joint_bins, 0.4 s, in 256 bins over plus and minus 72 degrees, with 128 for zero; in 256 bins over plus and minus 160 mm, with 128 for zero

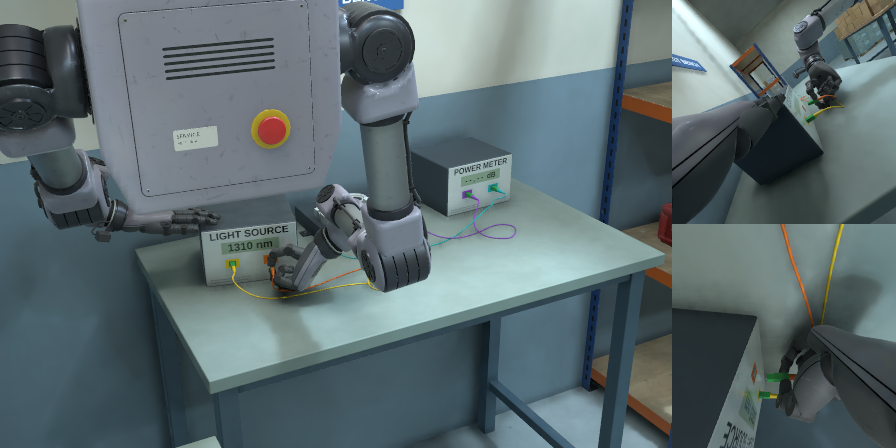R joints 0 8 90 58 -71 124, 480 -156 49, 58 82 -4, -23 12 -97, 0, tips 14 37 108, 21 54 109, 5 45 63, -12 43 56, -28 40 51. L joints 39 -6 42 58 -80 -95, 571 9 74, 3 -42 -91, -2 91 -42, 29, tips 56 -104 74, 30 -143 97, 5 -153 102, -20 -145 97, -44 -122 85. Torso joints 606. Base. Camera -970 153 789, 87 -28 -40, -32 -95 -3

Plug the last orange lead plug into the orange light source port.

132 129 124 130 124 130 0 128 128 128 128 128 128 128 128 128 128 128 128 128 128 128 128 128 128 128 128 128 38 128 128 128 128 128 128 128 128 128 128 128 128 128 128 128 128 128 128 128
